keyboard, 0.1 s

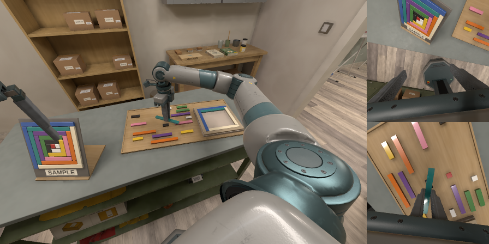R -90 506 557, 0 100 -3, 37 3 93, 17. L -375 257 175, 0 100 0, 77 0 64, 128. Base. Head -40 44. Camera 1440, 0 70 72, 100 0 0

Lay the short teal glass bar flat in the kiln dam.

R> d19 w3 e4 x17
